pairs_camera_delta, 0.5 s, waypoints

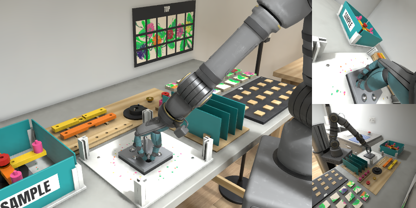R -19 130 748, 0 90 44, -95 -13 28, 8, tips 13 29 105, 20 47 105, 5 52 106. Base. Camera 478, 0 -90 -43

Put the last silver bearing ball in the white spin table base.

position x=+0 y=+5 z=+3 rotation rx=+0.0 ry=+0.0 rz=-0.1 grip=-8 thumb thumb_x=+0 thumb_y=+2 thumb_z=+0 index index_x=+0 index_y=-1 index_z=+0 middle middle_x=+0 middle_y=-2 middle_z=+0 | base forward=+0 left=+0 turn_left=-0.1
